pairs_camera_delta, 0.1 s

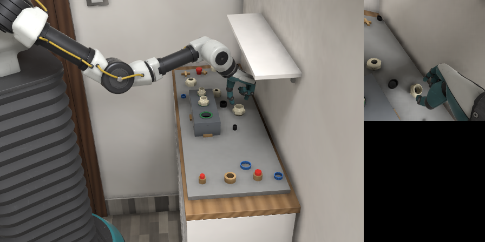R 197 -76 1440, 4 84 54, 89 -28 37, 26, tips 15 19 124, 15 76 125, 6 43 74, -10 40 66, -21 39 59. Base. Camera 796, -3 -84 -54

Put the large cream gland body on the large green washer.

position x=+0 y=+8 z=+5 rotation rx=+0.0 ry=+0.0 rz=+0.1 grip=+1 thumb thumb_x=+0 thumb_y=+0 thumb_z=+0 index index_x=+0 index_y=-1 index_z=+0 middle middle_x=+0 middle_y=+0 middle_z=+0 ring ring_x=+0 ring_y=+0 ring_z=+0 little little_x=+0 little_y=+0 little_z=+0 | base forward=+0 left=+0 turn_left=+0.0
